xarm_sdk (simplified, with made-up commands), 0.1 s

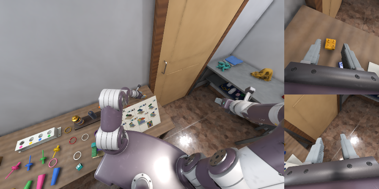R 462 -325 419, 71 1 -70, 1 -100 0, 43. L 594 226 69, 62 -36 -70, -51 -86 -1, 52. Base. Camera 12 25 903, 56 20 -80, 34 -94 0
right.set_servo_cartesian([462.4, -324.6, 418.6, -179.9, -45.5, 0.5])
right.set_gripper_position(391)
left.set_servo_cartesian([593.6, 225.8, 68.6, -179.5, -45.5, -31.0])
left.set_gripper_position(474)
base.move(0.0, 0.0, 0.0)

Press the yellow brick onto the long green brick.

right.set_servo_cartesian([462.2, -324.6, 418.7, -179.9, -45.4, 0.6])
left.set_servo_cartesian([597.3, 223.7, 64.6, -179.6, -45.5, -30.9])
base.move(0.1, -0.1, 0.0)
